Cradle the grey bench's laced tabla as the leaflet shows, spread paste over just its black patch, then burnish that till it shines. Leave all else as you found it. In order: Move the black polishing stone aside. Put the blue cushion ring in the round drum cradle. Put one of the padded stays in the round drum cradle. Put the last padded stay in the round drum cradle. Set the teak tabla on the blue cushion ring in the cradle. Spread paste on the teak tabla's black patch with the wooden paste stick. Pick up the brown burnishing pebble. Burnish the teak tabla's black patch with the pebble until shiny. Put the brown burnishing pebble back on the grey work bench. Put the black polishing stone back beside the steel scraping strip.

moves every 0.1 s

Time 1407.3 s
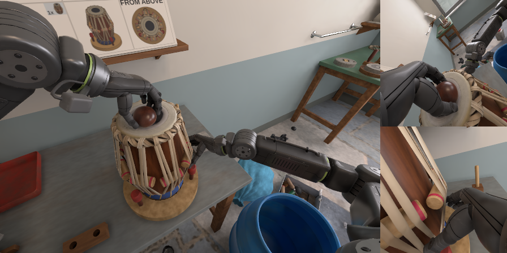C542 R494609336424557469462499593081t513489603i518590604m503590605r490590602l476588585e603586293 L475553318510599509430514430042t514489605i518436605m504434605r489439602l477439592e393551277 E486543

L506502504
L486502486
L480502480
L486502487
L503502503
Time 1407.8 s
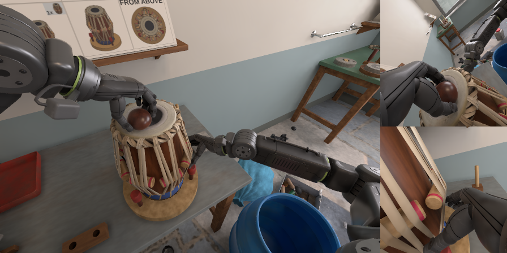C542 R494609336424557469462499592081t513489603i518589604m503590605r490590602l476588585e603586293 L473553316510599510430514430042t513489604i517436605m503433605r489438602l477439592e391551274 E486543

L520502520
L521502520
L507502506
L488502486
L473502472
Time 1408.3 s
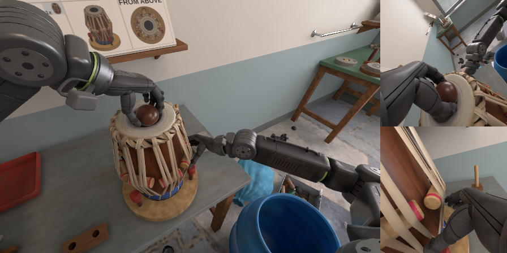C542 R494609336424557469462499592081t513489603i518589604m503590605r490590602l476588585e602586292 L476553318510599509430514430042t513489604i517436605m503433605r489438602l477439592e394551277 E486543

L478502478
L499502499
L518502518
L527502526
L517502516
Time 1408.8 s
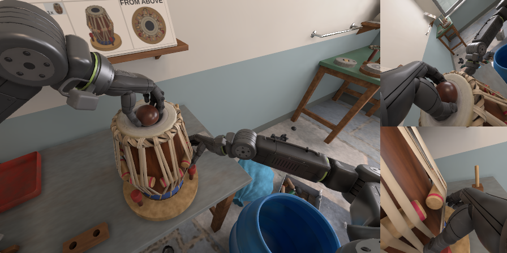C542 R494609336424557469462499593081t513489603i518590604m503590605r490590602l476588585e603586293 L478553320510599509430513430042t513489604i517436605m503434605r489439602l477439592e395551278 E486543

L499502498
L488502487
L488502487
hold
hold
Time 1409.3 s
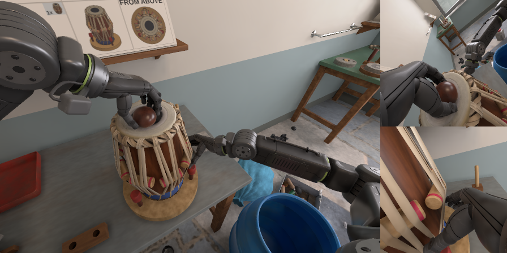C542 R494609336424557469462499592081t513489603i518589604m503590605r490590602l476588585e603586293 L475553318510599510430514430042t513489604i517436605m503433605r489438602l477439592e393551277 E486543

hold
L498501499
Lt500474494i500513497m501509498r501503500e497497497
Lt500491499i500505499m500503499r500501500
L499501499t500501500i500499500m500499500r500499500l500499500
Lt500502500m500499500r500499500l500498500
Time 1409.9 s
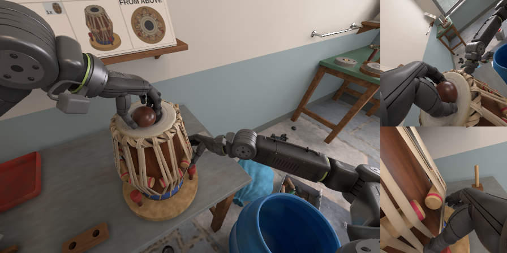C542 R494609336424557469462499592081t513489603i518589604m503590605r490590602l476588585e603586293 L475553318510599510430514430044t513490604i517435605m503432605r489438602l477439592e393550276 E486543

Lt500502500i499499500m500499500r500498500l500497500
Lt500502500i499498500m500498500r500498500l500497500
Lt500506500i500495500m500495500r500493500l500493500
Li500492500m500493500r500491500l500488500
Lt500503500i501494500m500495500
Li501498500m500499500
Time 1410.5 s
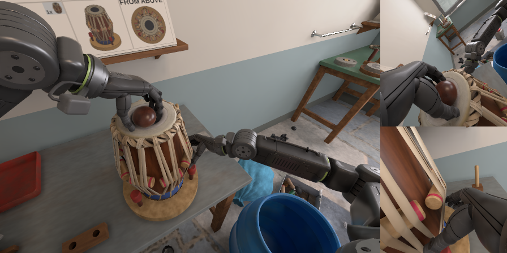C542 R494609336424557469462499592081t513489603i518589604m503590605r490590602l476588585e603586292 L475554318510599509430514430057t513496604i517428605m503426605r489429602l476428592e393550276 E486543

Lt500498500m500502500r501498500
hold
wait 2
L499498499e499494498
L499497500501499500500e498492497
L499497500
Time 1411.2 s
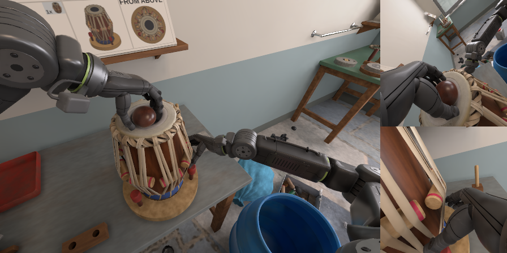C542 R494609336424557469462499592081t513489603i518589604m503590605r490590602l476588585e603586292 L475553318510599510430514430055t513495604i518427605m503427605r490427602l477425592e392549275 E486543

hold
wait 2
L500499499t500494500i500505500m500505500r500505500l500505500
hold
Li500505500m500505500r500505500l500505500
Lt499500500i500505500m500505500r500505500l500504500
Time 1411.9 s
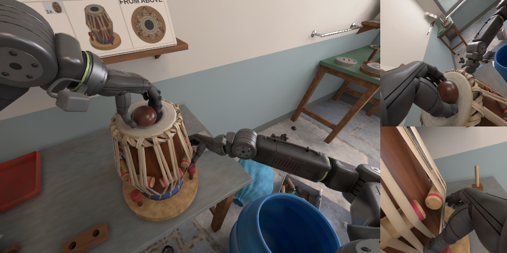C542 R494609336424557469462499592081t513489603i518589604m503590605r490590602l476588585e603586293 L475552318510599510430514430047t513491604i518432605m503431605r490431602l477430592e392548275 E486543

Li500505500m500501500r500505500l500505500
Li500505500r500505500l500505500
Lt500491500i500502500m500501500r500504500
Lt502478497i499508499m500505499
Lt503466492i499514497m500509498
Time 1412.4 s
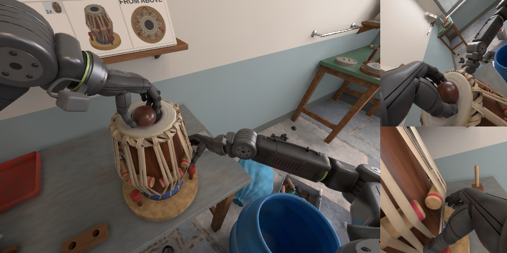C542 R494609336424557469462499592081t513489603i518589604m503590605r490590602l476588585e603586293 L475552318510599510430514430045t513491605i518434606m503432605r490437602l477436592e392548275 E486543

Lt503466491i499517496m500510498
Lt502467490i500519495m500512497r500505499l500502500
Li500520495m501513497l500503500
hold
Lt502467490i499519496
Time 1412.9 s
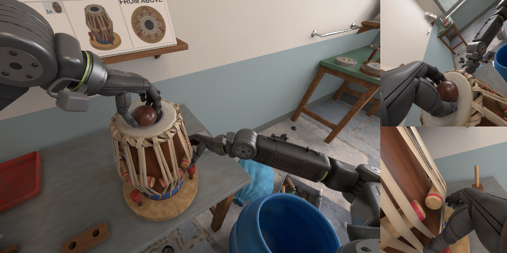C542 R494609336424557469462499592081t513489603i518589604m503590605r490590602l476588585e603586293 L475552318510599510430514430042t513488604i518435605m503433605r490438602l476438592e392548275 E486543

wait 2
L500500499500501500500
L500501499
L500502499
hold
L506502505
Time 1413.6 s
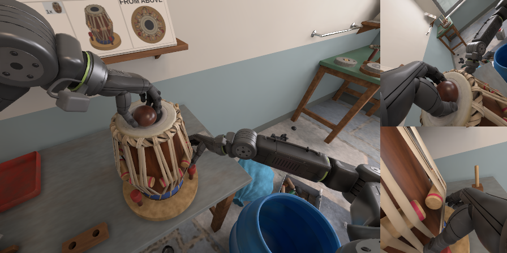C542 R494609336424557469462499592081t513489603i518589604m503590605r490590602l476588585e603586293 L475553318510599510430514430042t514488604i518434605m504433605r489438602l476439592e392548275 E486543

L517502515
L515502513
L498502496
L482502480
L475502474
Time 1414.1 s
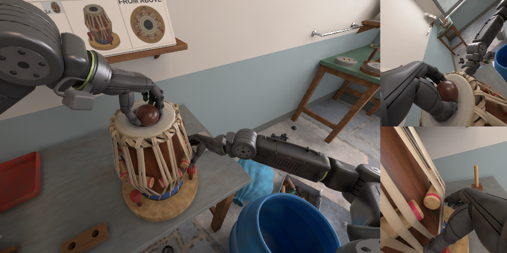C542 R494609336424557469462499592081t513489603i518589604m503590605r490590602l476588585e602586292 L475553318510599510430514430042t514488604i518434605m504433605r489438602l476439592e393548276 E486543

L485502485
L506502506
L520502519t500467490
L520503518
L505503504
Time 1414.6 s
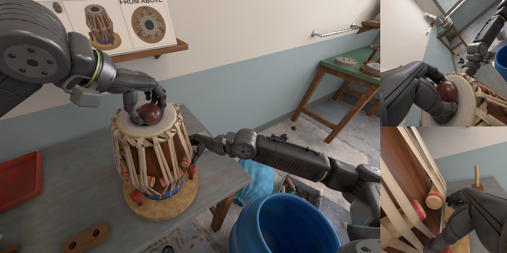C542 R494609336424557469462499593081t513489603i518590604m503590605r490590602l476588585e603586293 L478553321510599510430514430042t513489604i518435605m504433605r489439602l476439592e394548277 E486543

L485502484
L479502479
L487502487
L504502504
L521502520
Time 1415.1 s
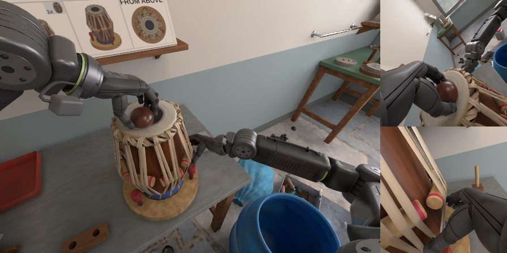C542 R494609336424557469462499593081t513489603i518590604m503590605r490590602l476588585e603586293 L475553318510599510430514430042t512489604i518435605m504433605r489438602l476439592e391549275 E486543

L521503520
L507503505
L487502486
L473502473
L479502479
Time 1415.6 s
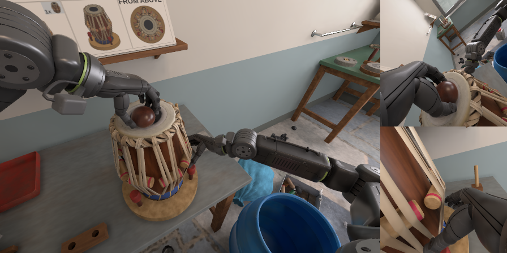C542 R494609336424557469462499592081t513489603i518589604m503590605r490590602l476588585e603586292 L473553316510599510430514430042t512489604i518435605m504433605r489438602l476439592e391549275 E486543

L500502499
L519502517
L526503524t503466490m500511498
L514503513
L493503492
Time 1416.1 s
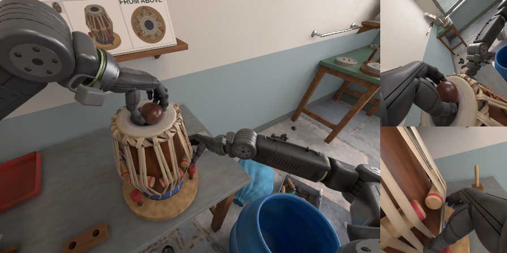C542 R494609336424557469462499593081t513489603i518590604m503590605r490590602l476588585e603586293 L478553321510599510430514430042t512489604i518435605m503433605r489438602l476439592e395548279 E486543

L480502480
L481502481
L494502494
L513502513
L519503519
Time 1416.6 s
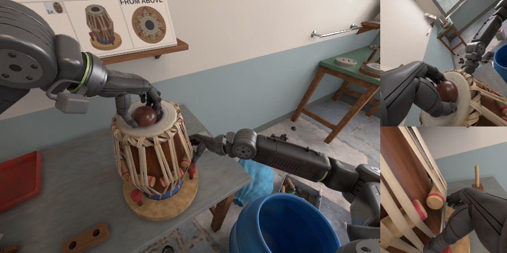C542 R494609336424557469462499593081t513489603i518590604m503590605r490590602l476588585e603586293 L476553319510599510430514430042t513488604i518435605m503433605r489438602l476439592e393549276 E486543

L513503511
L496502494
L479502478
L479502479
L493502493
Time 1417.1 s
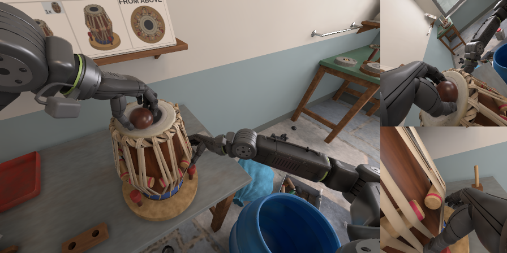C542 R494609336424557469462499592081t513489603i518589604m503590605r490590602l476588585e603586293 L473553316510599511430515430042t513488604i518435605m503432605r489438602l476439592e391550274 E486543

L506502506
L509502509
hold
hold
hold
L502503501
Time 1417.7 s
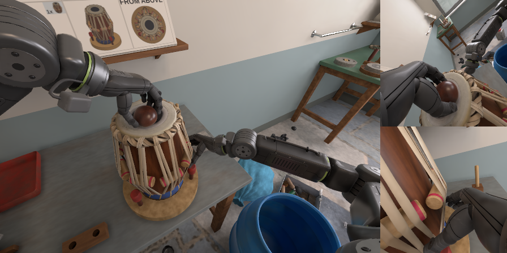C542 R494609336424557469462499592081t513489603i518589604m503590605r490590602l476588585e603586293 L476553318510599510430514430042t513488604i518435605m503433605r489438602l476439592e393549276 E486543

L513503511
L521503518499500500500
L510503507
L490503489
L476503476
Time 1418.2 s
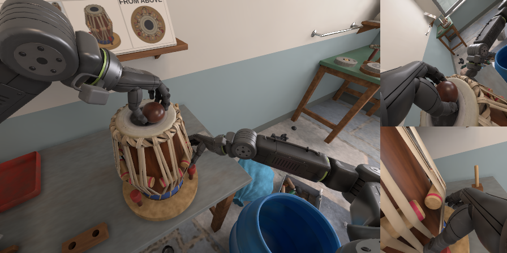C542 R494609336424557469462500593081t513489603i518589604m503590605r490590602l476588585e602586292 L478553320510599509430514430042t513488604i518434605m503432605r489438602l476439592e395549278 E486543

L476503476m500513497r501505499
L494503493
L513502512
L520503519
hold
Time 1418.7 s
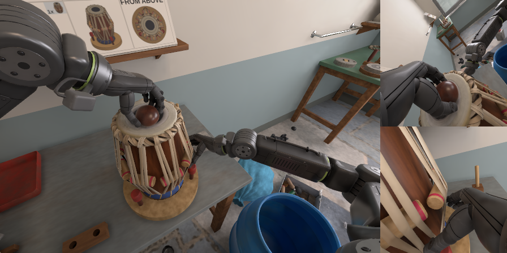C542 R494609336424557469462499593081t513489603i518590604m503590605r490590602l476588585e603586293 L478553319510599509430514430042t514488604i518435605m503433605r489439602l476439592e395549278 E486543

L496503496
L482502481
hold
L493503493
L511503511
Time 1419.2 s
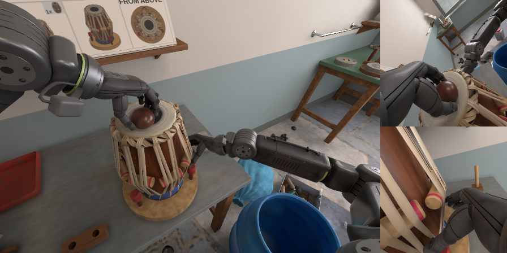C542 R494609336424557469462499592081t513489603i518589604m503590605r490590602l476588585e603586293 L475553316510599510430514430042t514488604i518435605m503433605r489439602l476439592e392550275 E486543

L522502521
L515503514
L498503497
L480503479
L473502473
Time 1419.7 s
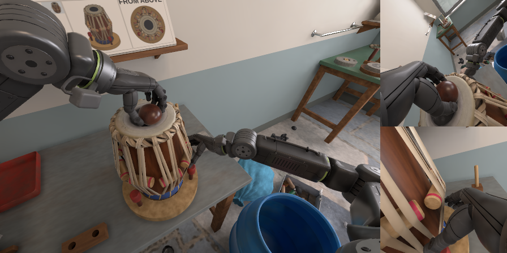C542 R494609336424557469462499592081t513489603i518590604m503590605r490590602l476588585e602586292 L478553320510599509430514430042t514488604i518435605m503433605r489439602l476439592e394550277 E486543

L488502488
L508502508
L522503522
L523503521
L505503503
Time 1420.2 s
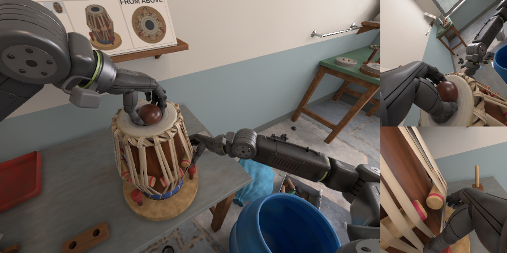C542 R494609336424557469462499593081t513489603i518590604m503590605r490590602l476588585e603586293 L479553320510599509430513430042t514489604i518435605m503433605r489439602l476439592e396550279 E486543

L487502485t500466490r501503500
L480502480
hold
L503503502
L517503516
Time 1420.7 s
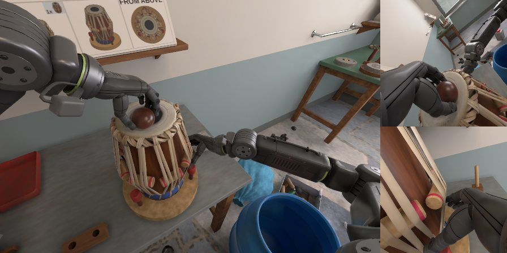C542 R494609336424557469462499592081t513489603i518589604m503590605r490590602l476588585e603586293 L475553316510599510430514430042t513488604i518435605m503432605r490438602l476439592e393551276 E486543

hold
L506503505
L488503488
L478503478
L486503485
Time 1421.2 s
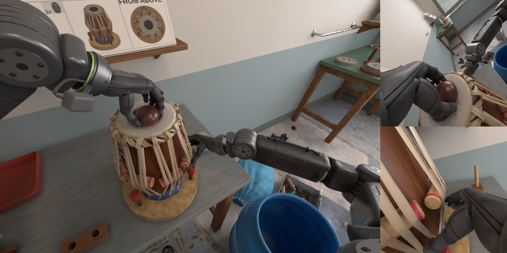C542 R494609336424557469462499592081t513489603i518589604m503590605r490590602l476588585e602586292 L475553317510599510430514430042t512488604i518435605m503432605r490438602l476439592e393551276 E486543

L501502501
L518503518
L525503524
L511503510
L491503490
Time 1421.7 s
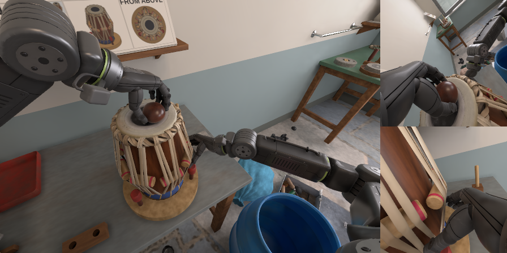C542 R494609336424557469462499593081t513489603i518590604m503590605r490590602l476588585e603586293 L480553322510599509430513430042t512488604i518435605m503433605r490438602l476439592e397550280 E486543

L478503477
L478503477
L494502494t503467490i498519495m501513497r501505499
L512502512
L519503518
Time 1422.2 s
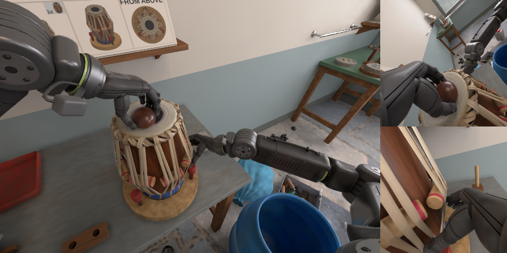C542 R494609336424557469462499593081t513489603i518590604m503590605r490590602l476588585e603586293 L476553317510599510430514430042t513489604i517435605m503433605r490438602l476439592e394551277 E486543

hold
L497503495
L482503482i500517496m501511498
L483503483
L493503493
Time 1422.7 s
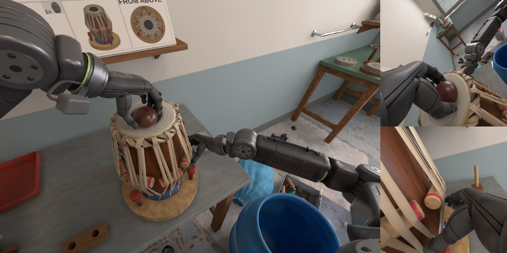C542 R494609336424557469462499592081t513489603i518589604m503590605r490590602l476588585e603586292 L475553316510599510430514430042t513488604i517435605m503433605r490438602l476439592e393551276 E486543

L510502510
L520503520
L514503513
L498503497
L482503481
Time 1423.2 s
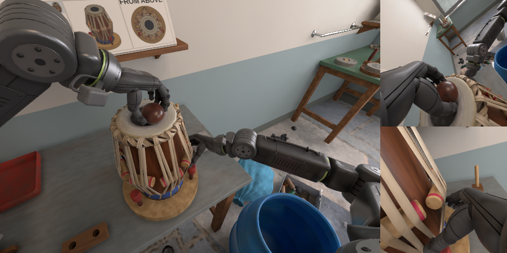C542 R494609336424557469462499593081t513489603i518590604m503590605r490590602l476588585e603586293 L479553320510599509430514430042t513488604i517435605m503433605r490438602l476439592e396551279 E486543

L475503475
L489503488
L507502507
L521503520
L521503520
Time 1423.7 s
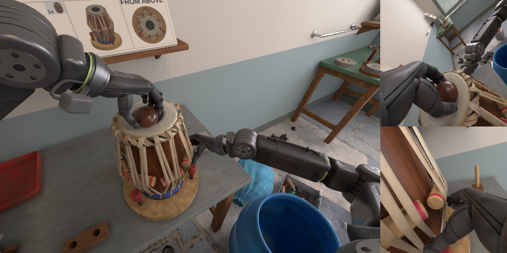C542 R494609336424557469462499593081t513489603i518590604m503590605r490590602l476588585e603586293 L477553319510599509430514430042t513488604i517435605m503433605r490438602l476439592e395551279 E486543

L505503503
L487503486
L481503481t500467491i499519496m501512497
hold
L502502502
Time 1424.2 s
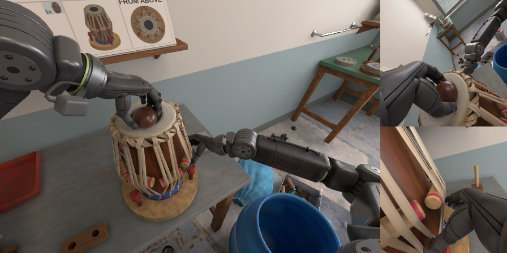C542 R494609336424557469462499592081t513489603i518589604m503590605r490590602l476588585e603586293 L475553316510599510430514430042t513488604i517434605m504432605r490438602l476439592e393552276 E486543

L516503515
hold
L507503506
hold
hold
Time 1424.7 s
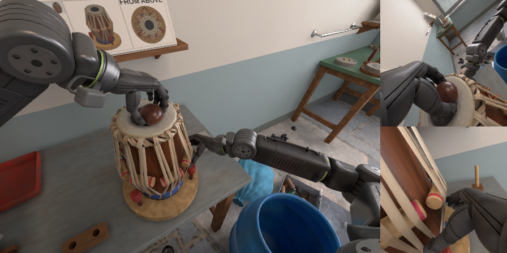C542 R494609336424557469462499592081t513489603i518589604m503590605r490590602l476588585e603586293 L479553320510599509430514430042t512489604i517436605m504433605r490438602l476439592e397551280 E486543

hold
L497503497t502465490i499517496
L489502488
L481502480
L487503486500500500500
L501503501
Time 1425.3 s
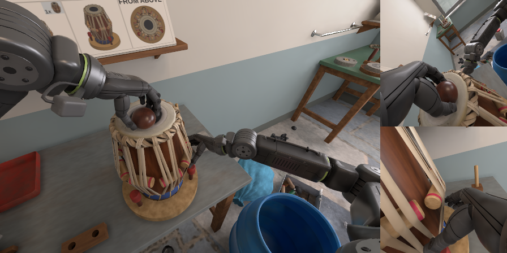C542 R494609336424557469462499592081t513489603i518589604m503590605r490590602l476588585e603586292 L475553316510599510430514430042t512488604i517435605m504432605r490438602l476439592e392552276 E486543

L517502516500500500500t503467490i499519496
L523502522
L511503509
L492503491
L480503479
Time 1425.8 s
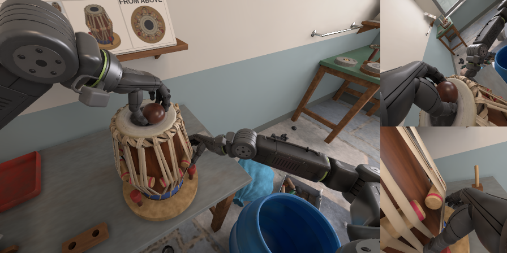C542 R494609336424557469462499592081t513489603i518590604m503590605r490590602l476588585e602586292 L479553320510599510430514430042t513488604i517435605m504433605r490438602l476439592e396551280 E486543

L480502479
L495502494
L511502511
L517503517
hold
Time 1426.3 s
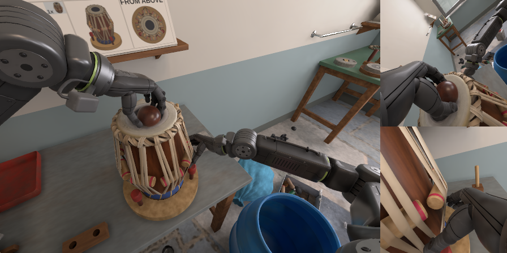C542 R494609336424557469462499593081t513489603i518590604m503590605r490590602l476588585e603586293 L478553319510599510430514430042t513489604i517435605m504433605r490438602l476439592e396552280 E486543

L497503496
L484503483
hold
L494502494
L509502509
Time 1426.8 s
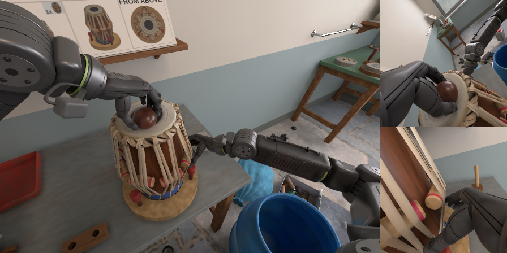C542 R494609336424557469462499592081t513489603i518589604m503590605r490590602l476588585e603586293 L476553316510599511430515430042t513488604i517435605m504433605r490438602l476439592e393552277 E486543

L519503518
L512503511
L498503497
L483503483
L478503477
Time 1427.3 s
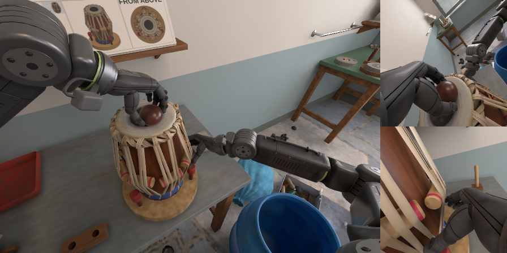C542 R494609336424557469462499592081t513489603i518589604m503590605r490590602l476588585e602586292 L478553318510599510430514430042t514488604i517435605m504433605r490438602l476439592e395552278 E486543

L489502489
L507502507
L519503518
L519503518
L504503503t500467491m500511498
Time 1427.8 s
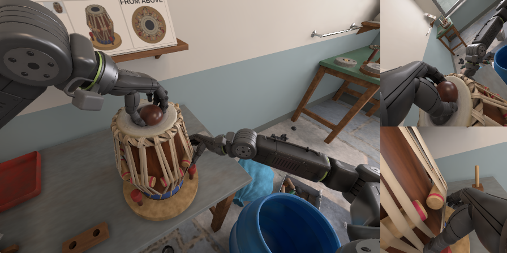C542 R494609336424557469462499593081t513489603i518590604m503590605r490590602l476588585e603586293 L479553320510599510430514430042t514489604i517435605m504433605r490438602l476439592e397552280 E486543

L488503488
L483503483
hold
L502502501
L514503513
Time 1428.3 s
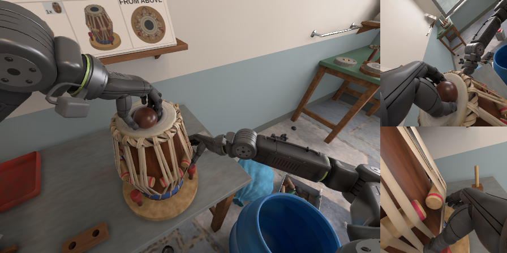C542 R494609336424557469462499592081t513489603i518589604m503590605r490590602l476588585e603586293 L476553316510599511430515430042t513488604i517434605m503432605r490438602l476439592e394552278 E486543

hold
L505503504
L491503490
L482503482
L488503488
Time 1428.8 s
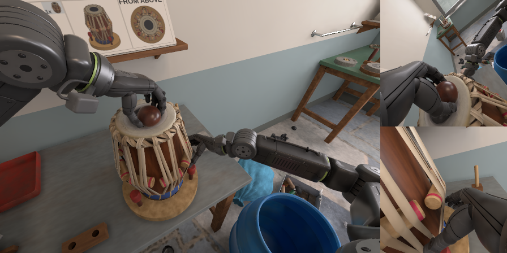C542 R494609336424557469462499592081t513489603i518589604m503590605r490590602l476588585e602586292 L477553317510599510430514430042t512488604i517435605m503432605r490438602l476439592e394552278 E486543

L500503500
L515502514
L521503520
L510503508
L493503492
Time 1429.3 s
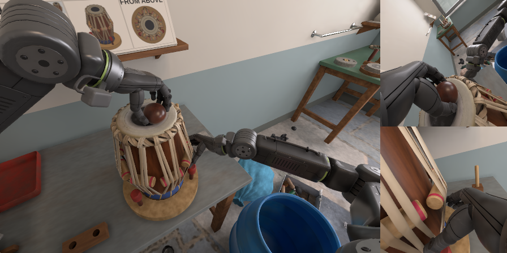C542 R494609336424557469462499593081t513489603i518590604m503590605r490590602l476588585e603586293 L481553321510599510430514430042t512489604i517435605m503433605r490438602l476439592e398552281 E486543

L481503481
L481503481
L495503495
L510503509
L515503514
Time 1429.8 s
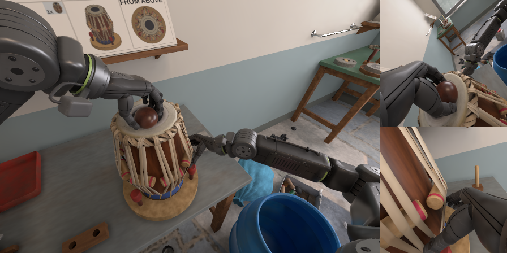C542 R494609336424557469462499593081t513489603i518590604m503590605r490590602l476588585e603586293 L477553317510599510430515430042t512489604i517435605m503433605r490438602l476439592e396553279 E486543

hold
L497503497
L486503486
hold
L494503494
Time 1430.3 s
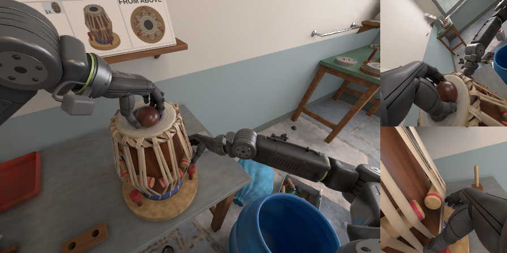C542 R494609336424557469462499592081t513489603i518589604m503590605r490590602l476588585e603586292 L477553317510599510430515430042t512488604i517435605m503433605r490438602l476439592e394553278 E486543

L508502508
L516503516t503467490i500518496m500512497
L511503510
L498503497
L485503484
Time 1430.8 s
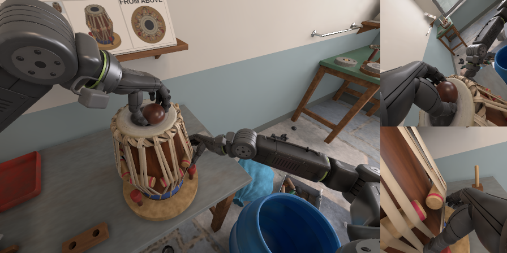C542 R494609336424557469462499593081t513489603i518590604m503590605r490590602l476588585e603586293 L479553320510599510430514430042t513488604i518435605m503433605r490438602l476439592e397552280 E486543

L480503479
L490502490
L506502506
L517502516
L517503516
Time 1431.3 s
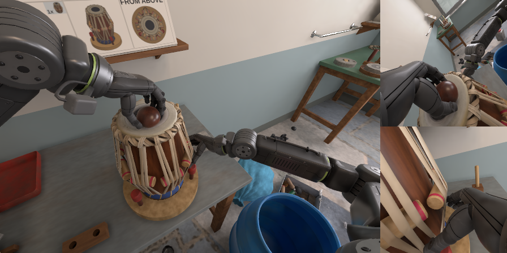C542 R494609336424557469462499593081t513489603i518590604m503590605r490590602l476588585e603586293 L477553317510599510430514430042t514488604i518435605m503433605r490438602l476439592e397552280 E486543

L506503505
L494503493
L490503490
hold
hold
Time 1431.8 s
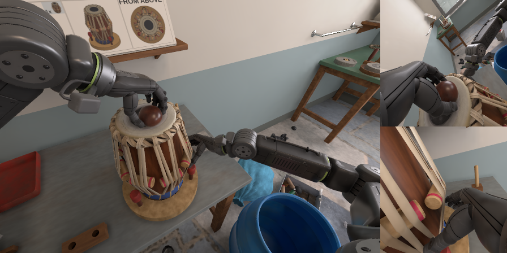C542 R494609336424557469462499592081t513489603i518589604m503590605r490590602l476588585e603586293 L478553318510599510430514430042t514488604i518434605m503432605r490438602l476439592e396552279 E486543

Lt500468491i499519496
hold
L497503497
L490503490
L485503485
L493503494
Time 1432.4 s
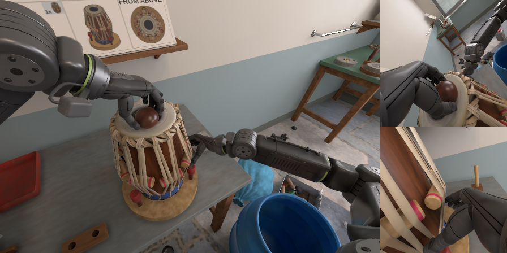C542 R494609336424557469462499592081t513489603i518589604m503590605r490590602l476588585e602586292 L476553316510599510430515430042t513488604i518434605m503432605r490437602l476439592e393553277 E486543

L506502507
L515503516
L515503515
L503503502
L490503489
